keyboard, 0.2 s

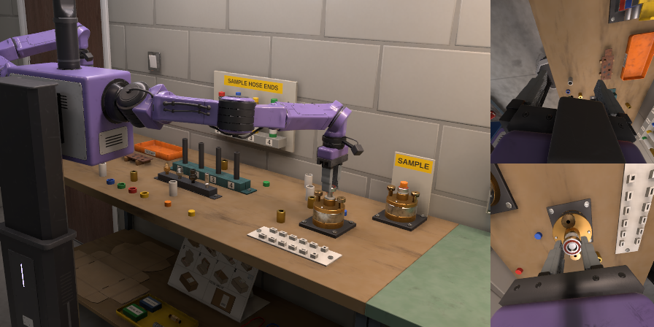R 264 514 1446, 0 100 0, -65 0 -76, 34. L -633 339 2015, 0 100 0, 86 0 51, 94. Base. Camera 646, 1 30 95, 100 -2 0

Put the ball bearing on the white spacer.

R> f10 x10
